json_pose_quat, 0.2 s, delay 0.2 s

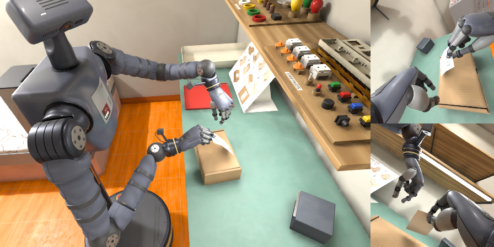R 492 -20 1019, 85 18 -50, 49 11 87, 0, tips 16 42 124, 17 53 125, 7 45 63, -10 43 56, -22 42 51. L 538 87 1013, 0 0 -100, -57 82 0, 7, tips 15 -31 125, 16 -62 125, 6 -44 74, -10 -40 66, -22 -39 59. Base. Camera 379 -629 1664, 2 74 -68, 100 -6 -4
{"right": {"position": [0.492, -0.020, 1.019], "rotation": [0.315, 0.544, 0.674, 0.388], "gripper": 0.000, "thumb": [0.016, 0.042, 0.124], "index": [0.017, 0.053, 0.125], "middle": [0.007, 0.045, 0.063], "ring": [-0.010, 0.043, 0.056], "little": [-0.022, 0.042, 0.051]}, "left": {"position": [0.538, 0.087, 1.013], "rotation": [0.001, 0.300, -0.954, 0.000], "gripper": 0.007, "thumb": [0.015, -0.031, 0.125], "index": [0.016, -0.062, 0.125], "middle": [0.006, -0.044, 0.074], "ring": [-0.010, -0.040, 0.066], "little": [-0.022, -0.039, 0.059]}, "base": [0.000, 0.000, 0.000]}

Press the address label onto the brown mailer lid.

{"right": {"position": [0.493, -0.021, 1.009], "rotation": [0.314, 0.544, 0.674, 0.388], "thumb": [0.015, 0.050, 0.121], "index": [0.018, 0.044, 0.121], "ring": [-0.010, 0.044, 0.056], "little": [-0.021, 0.041, 0.051]}, "left": {"position": [0.543, 0.070, 1.010], "thumb": [0.015, -0.032, 0.124], "index": [0.016, -0.062, 0.126], "middle": [0.006, -0.044, 0.073], "little": [-0.021, -0.040, 0.059]}}
